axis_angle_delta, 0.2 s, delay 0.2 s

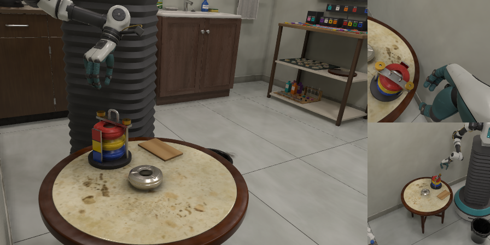R 124 -432 737, 0 0 -100, -30 -95 0, 32, tips 15 23 124, 24 70 125, 7 70 125, -10 40 66, -21 39 59. Base. Camera 582 -1371 1030, -17 91 -38, 98 21 6

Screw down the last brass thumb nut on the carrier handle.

position: -0.1 0.5 0.5; rotation: 0.02 -0.02 1.00 3.0; gripper: 3.2; thumb: 0.0 0.0 0.0; index: 0.0 0.1 0.0; ring: 0.0 0.0 0.0; little: 0.1 0.0 0.0
base: 0.0 0.0 0.0
